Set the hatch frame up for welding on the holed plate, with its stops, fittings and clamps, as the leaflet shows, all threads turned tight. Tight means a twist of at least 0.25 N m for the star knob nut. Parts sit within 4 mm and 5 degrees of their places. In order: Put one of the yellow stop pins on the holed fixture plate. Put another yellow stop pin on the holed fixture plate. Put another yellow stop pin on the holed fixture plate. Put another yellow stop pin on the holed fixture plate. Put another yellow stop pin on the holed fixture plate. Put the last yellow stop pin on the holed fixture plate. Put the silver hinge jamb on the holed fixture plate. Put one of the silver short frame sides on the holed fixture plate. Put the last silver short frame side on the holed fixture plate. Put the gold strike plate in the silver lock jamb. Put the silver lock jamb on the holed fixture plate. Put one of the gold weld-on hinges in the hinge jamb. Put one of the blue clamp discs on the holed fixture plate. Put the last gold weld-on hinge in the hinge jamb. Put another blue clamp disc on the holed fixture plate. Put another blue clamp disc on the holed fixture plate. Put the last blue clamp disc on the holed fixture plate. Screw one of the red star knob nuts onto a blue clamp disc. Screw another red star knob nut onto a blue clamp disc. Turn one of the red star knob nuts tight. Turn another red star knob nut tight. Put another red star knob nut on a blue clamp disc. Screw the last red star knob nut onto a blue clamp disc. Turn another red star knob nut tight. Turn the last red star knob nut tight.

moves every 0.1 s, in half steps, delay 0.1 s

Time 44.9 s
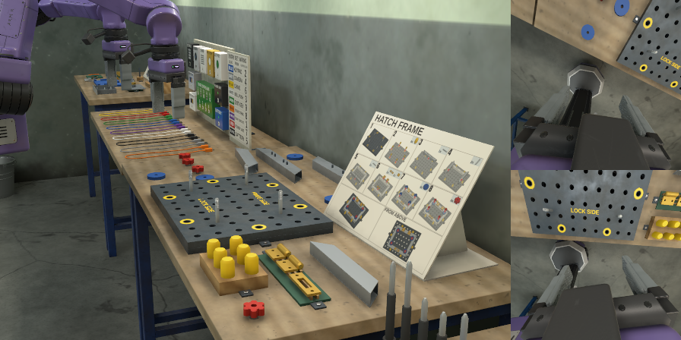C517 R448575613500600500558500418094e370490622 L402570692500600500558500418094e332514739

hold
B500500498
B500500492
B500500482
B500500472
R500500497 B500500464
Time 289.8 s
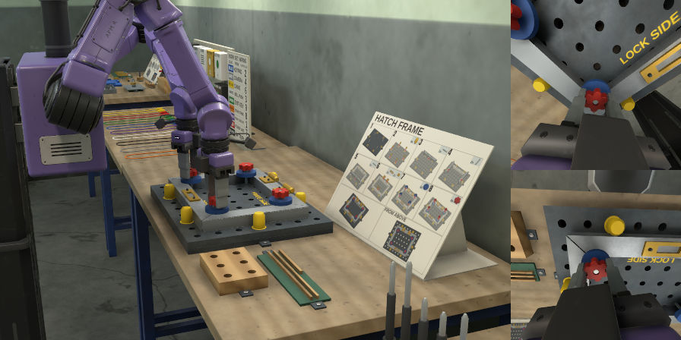C517 R476628601501600501446500584037e435500593 L453628663500600500446500416037e417527723

hold
hold
hold
R499500501500498500500 L500500500500498500500
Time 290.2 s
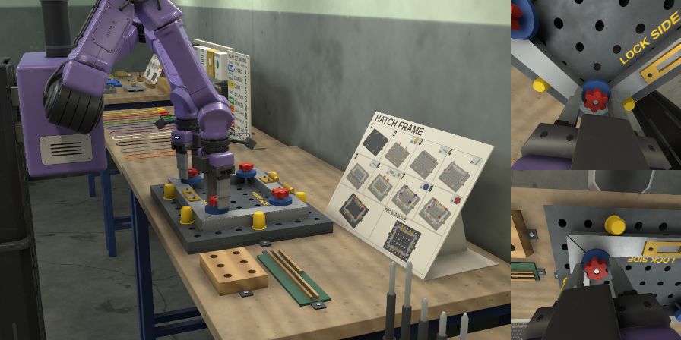C517 R476628601501600501446500584049e435500593 L453628663500600500446500416049e417527723

R499500499499464501500 L500500500500466500500
R499500499499418501500 L500500500500422500500
R497500497499376501500 L500500500500380500500
R499500499500354500500 L501500499500356500500
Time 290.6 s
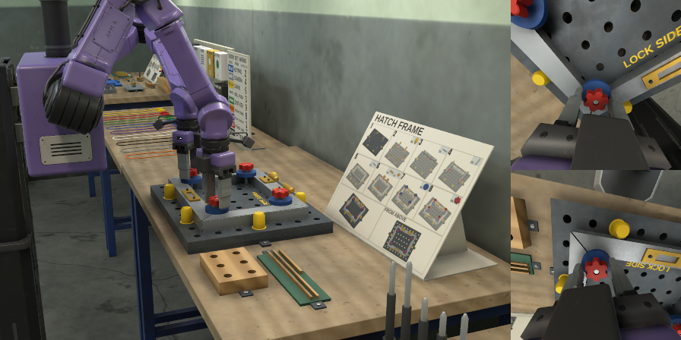C517 R476628601500600500429500571049e435500592 L453628663500600500465500406049e417527723

R499500499500346500500 L500500500499346499500
R500500500500342500500 L500500500499342499500
R500500500500342500500e536498442 L500500500500340500500
R500500500500342500500 L500500500500340500500
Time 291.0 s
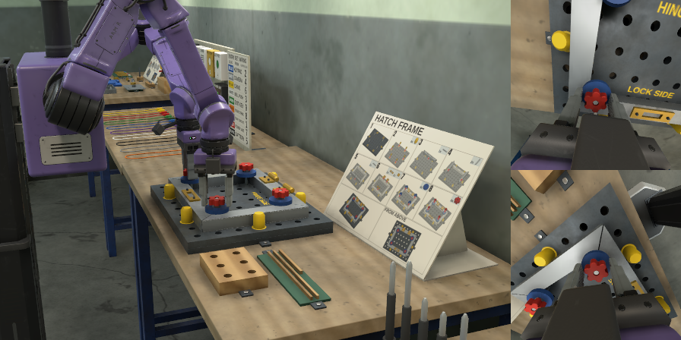C517 R476628601500600500400500498049e440499585 L453628663500600500542500409049e417528725

R500500500500342500500 L500500500500340500500
R500500500500342500500 L500500500500340500500
R500500500500340500500e536508436 L500500500500340500500
R500500500500340500500 L500500500500340500500
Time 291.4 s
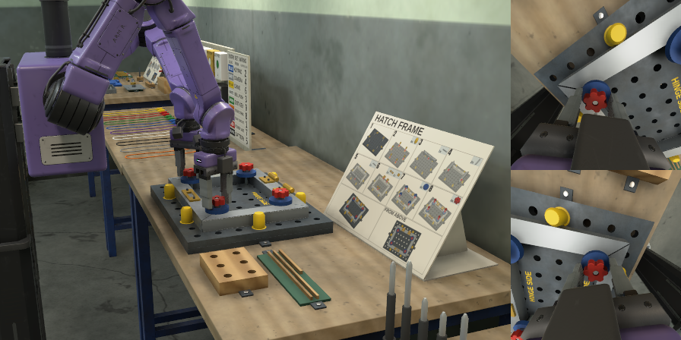C517 R476628601500600500434500425049e445499576 L453628663500600500596500470049e417530725

R501500499500342500500 L500500500500340500500
R501500499500342500500e540520428 L500500500500340500500
R503500500501358499500 L500500500500340500500
R501500501500380497500 L500500500500340500500
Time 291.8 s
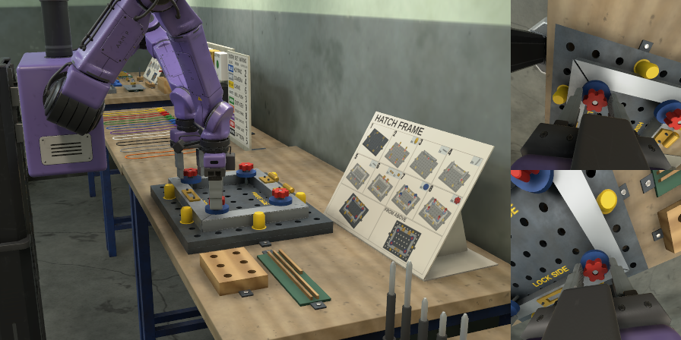C517 R476628601500600500521500402049e452502563 L453628663500600500580500560049e417532727

R501500501500416497500 L500500500500340497500
R500500500499452499500 L500500500499340499500e498506504
R500498500500478500500 L497500500500342500500
L500500500500342500500
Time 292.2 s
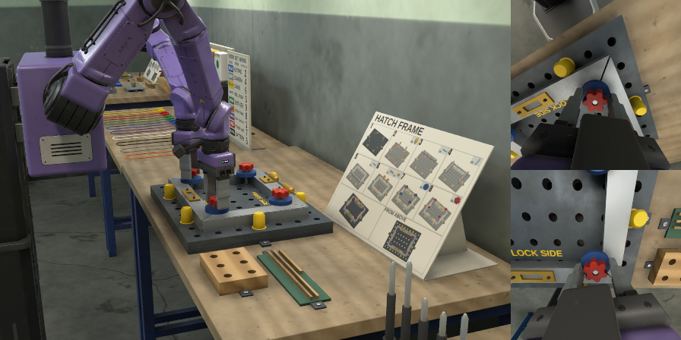C517 R476628601501600500554500416049e454503559 L453628663500600500520500598049e417534728

L500500500500372500500
L500500500500416500500
L500498500500458500500
hold
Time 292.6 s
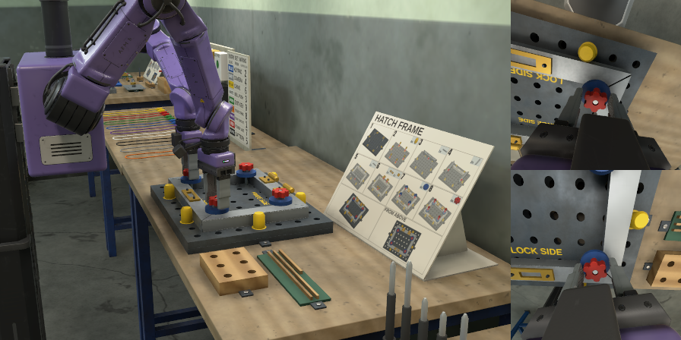C517 R476628601500600500555500417049e455503558 L453628663500600500456500590049e416535729

L500500500500494500500
L500500500
hold
R500500500500500500479 L500500500500500500479
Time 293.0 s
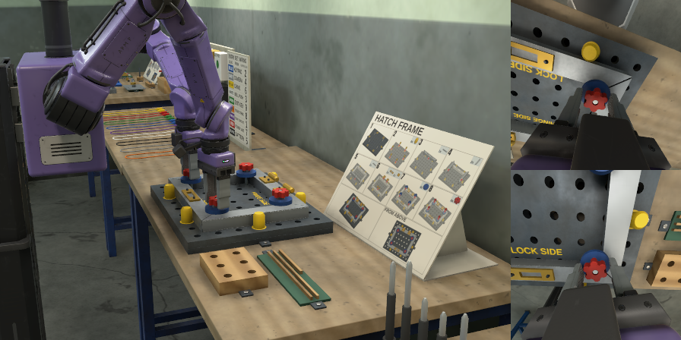C517 R476628601500600500555500417049e455503558 L453628663500600500454500589049e417535729

hold
hold
hold
Re503502497 L499500501500502500500
R501500499499522499500 L499500501500532500500
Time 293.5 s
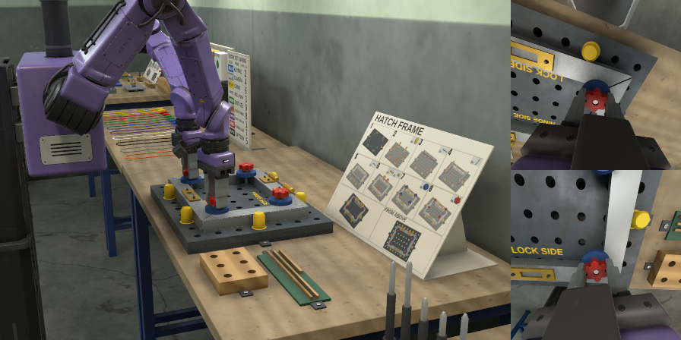C517 R476628601500600501555500417037e455503558 L453628663500600500454500589037e417535729

R501500499500552500500 L499500501500578500500
R501500499500580500500 L499500501500618500500
R501500499500596500500e476484544 L499500501500644500500
R501500499500602500500 L499500501500654500500
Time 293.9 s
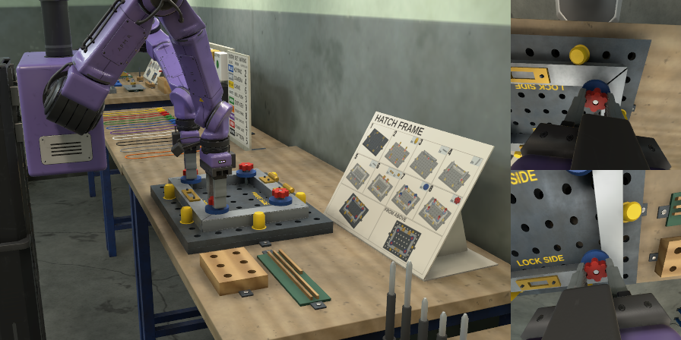C517 R476628601500600501527501404037e452502563 L453628663500600500499500600037e417534728

R501500499500606500500 L499500501500658500500
R500500497500606500500 L499500501501658499500
R500500497500606500500 L499500501501658499500
R500500497500606500500 L499500501501658499500
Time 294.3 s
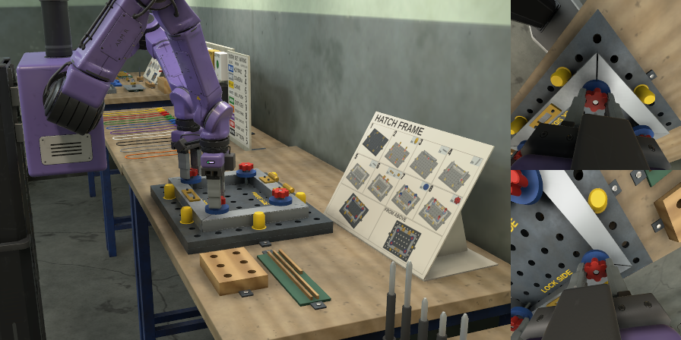C517 R476628601501600500480500402037e449500568 L453628663500600500565500576037e417532727

R500500497500606500500e480494537 L499500501501660499500
R500500497500606500500 L500500503501660499500
R500500497500606500500 L500500503501660499500
R500500497500606500500 L500500503501658499500
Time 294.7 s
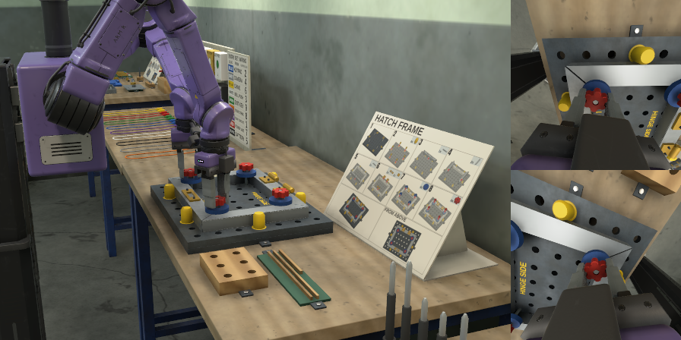C517 R476628601500600500432500427037e446499574 L453628663500600500600500505037e417530726

R500500497500606500500 L500500503501658499500
R500500497500586500500 L500500503501626499500
R500500497500556500500 L500500503501582499500
hold
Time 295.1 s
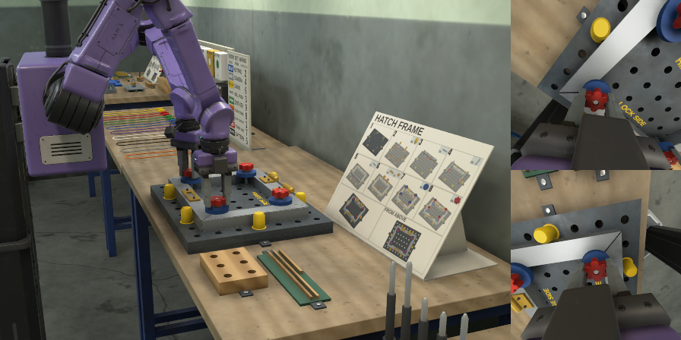C517 R476628601500600500405500468037e443498580 L453628663500600500576500435037e417529725

hold
hold
hold
L500500500500500500500
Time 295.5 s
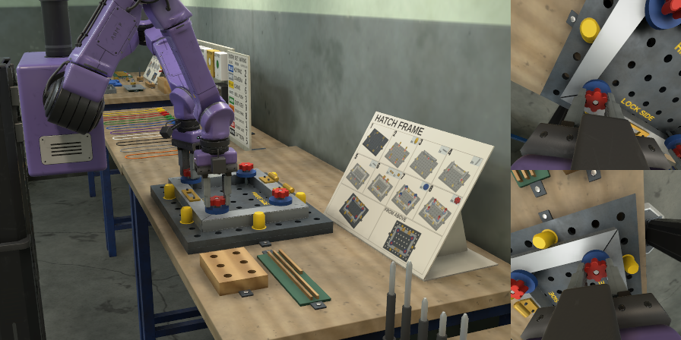C517 R476628601500600500403500474037e442498581 L453628663500600500570500428037e417529725

hold
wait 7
R501500499500504500517 L500500500500500500517
hold
hold
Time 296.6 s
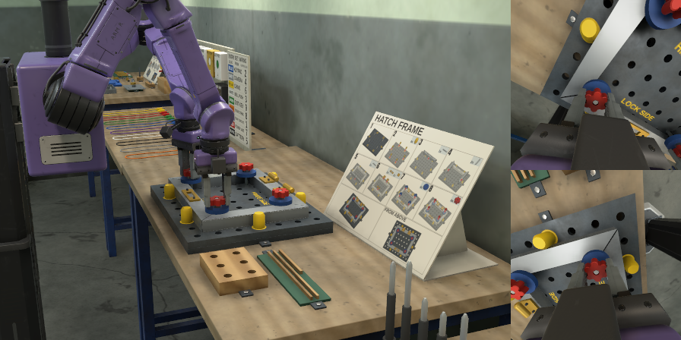C517 R476628601500600500403500475042e442498581 L453628663500600500570500428037e417529724

hold
R500496500500498500500 L500494500500502500500
R499482499500488500500 L500478500500504500500
R499460496500472500500 L500452503501498499500
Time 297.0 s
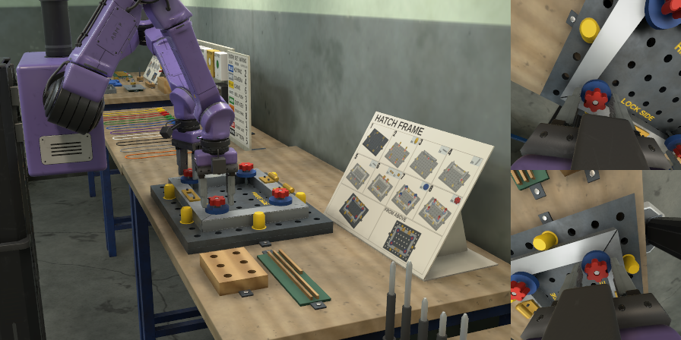C517 R476628601500600500403500476054e442498581 L453628663500600500570500428054e417529725

R500428492500446500500 L497416508501482499500
R503400489500420500505 L494388517500458500503
R503380486500394500500 L489368526500424500500
R503376483499376499504e453470367 L486368538500394500504
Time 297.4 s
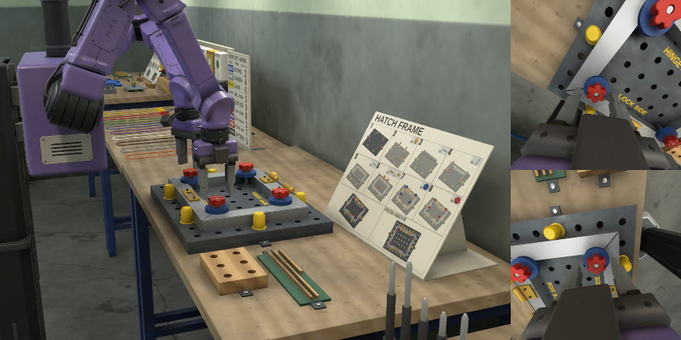C517 R476617600500600501414500450059e435492570 L453616665501600500577500436057e409522727

R505384482499364499500e478492341 L483384546500370500500
R506404480499358499504e508520329 L482412552499356501504
R508434479499356499500e530538344 L481446553499348501500
R511462479499356499504e543550370 L482474555499344501505
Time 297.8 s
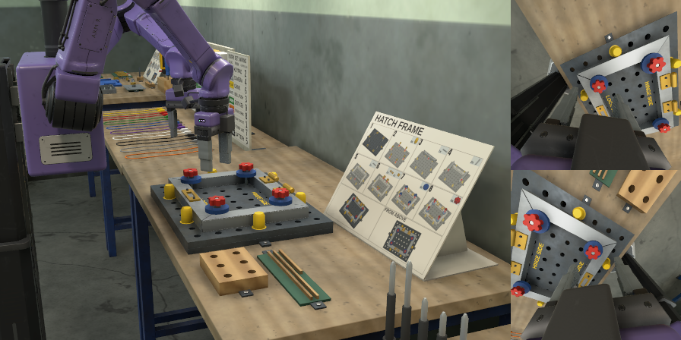C517 R476600598500600501466501406067e434493546 L450599671501600500600499496065e396519732

R511482479499356499500e547556394 L481492556500344500500
R511494482499358499504e547560410 L482498557500344500504
R508498482499358499500e550574410 L479500557500344500500
R505500482497358500504e563606398 L481500556500344500504
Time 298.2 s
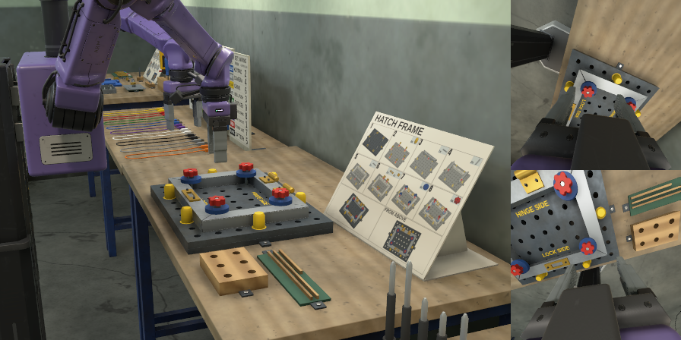C517 R478597594500600501540500409075e441502530 L448597680501600500571500570074e388520737

R506500480499358499500e562618402 L482500555501344501500
R509500481499362499500e550608418 L484500553501348501500
R511500482500374500500e532584443 L484500550500356503500
R506500486500392500500e520560463 L484500545500374500500
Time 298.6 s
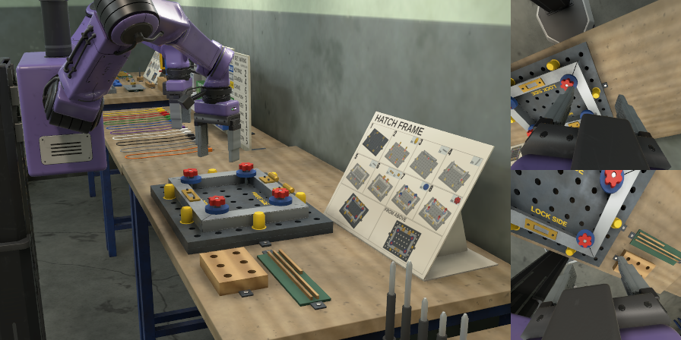C517 R479597592500600500588500452079e448515519 L446597687501600500508500600078e382522739

R502500490500418500500 L487500536500404500500
R502500493499444499500 L492500524500436500503
L495500513500464500500
hold
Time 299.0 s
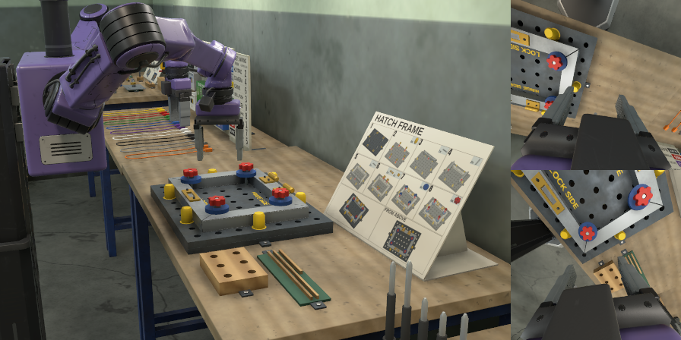C517 R479597590500600500600500500079e450523513 L443597693501600500452501588081e377525742

hold
hold
hold
L500500500
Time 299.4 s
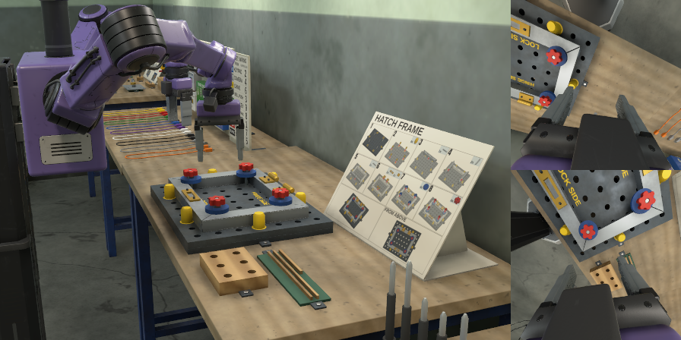C517 R480597590501600500600499506079e450523513 L443597694501600500446501584081e376526742

hold
hold
hold
hold
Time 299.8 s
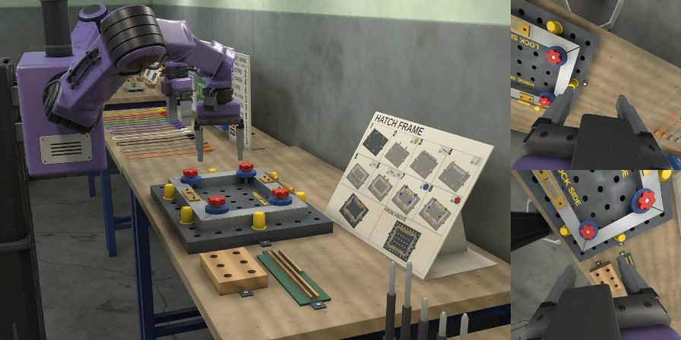C517 R480597590501600500600499506079e450523513 L443597694501600500446500584081e376526742

hold
hold
hold
hold
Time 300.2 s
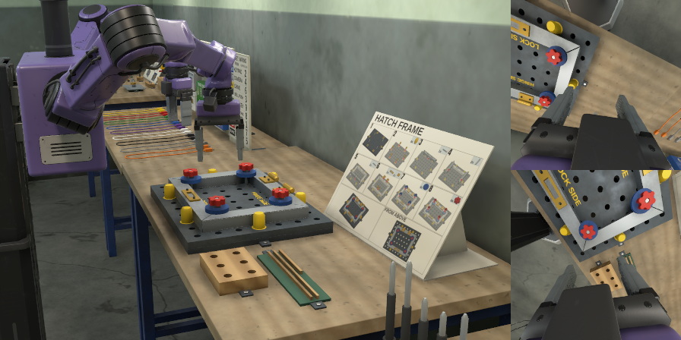C517 R480597590501600500600499506079e450523513 L443597694501600500446501584081e376526742

done
